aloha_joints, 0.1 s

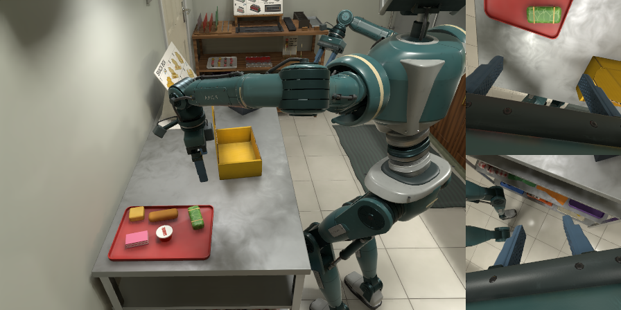R joints 66 47 -51 87 102 -91 -54, 505 -193 1019, -3 56 -83, 100 3 -2, 55. L joints 44 124 -61 104 116 -78 42, 209 575 1010, -5 -10 -99, 87 -50 1, 110. Torso joints 398. Base. Camera -419 884 1533, 68 -44 -58, -56 -83 -4
[0.771, 2.163, -1.070, 1.815, 2.023, -1.368, 0.738, 1.00, 1.161, 0.819, -0.894, 1.527, 1.777, -1.590, -0.940, 0.50, 0.398, 0.000, 0.000, 0.000]

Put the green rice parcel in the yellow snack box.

[0.743, 2.110, -1.024, 1.688, 2.022, -1.424, 0.708, 1.00, 1.160, 0.821, -0.894, 1.529, 1.778, -1.590, -0.940, 0.50, 0.398, 0.000, 0.000, 0.000]
